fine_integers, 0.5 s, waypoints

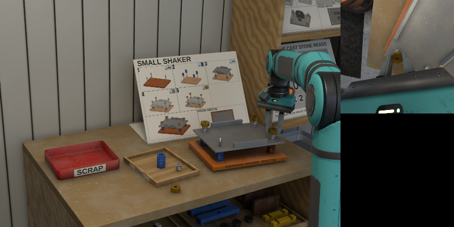R 546 -462 106, 0 0 -100, 95 31 0, 27. Camera -315 905 762, 65 -67 -36, -71 -71 3
54607,-46169,10601,18439,25418,8,2694

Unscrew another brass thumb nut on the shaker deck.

54690,-46210,10655,601,31415,-3,75
